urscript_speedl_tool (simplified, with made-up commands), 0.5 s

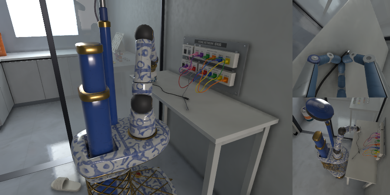R 22 435 1371, -8 79 61, 80 -31 51, 7, tips 0 -10 133, 10 6 133, -10 7 133. Base. Camera 443, 0 39 92, 100 1 0

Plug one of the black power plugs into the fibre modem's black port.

speedl(in_tool([0.009, 0.007, -0.013, 0.01, 0.00, 0.01]), a=5)
rq_move(255)
set_thumb([0.000, 0.004, -0.005])
set_index([-0.007, -0.005, -0.008])
set_middle([0.009, -0.005, -0.009])
set_base([0.000, 0.000, 0.000])
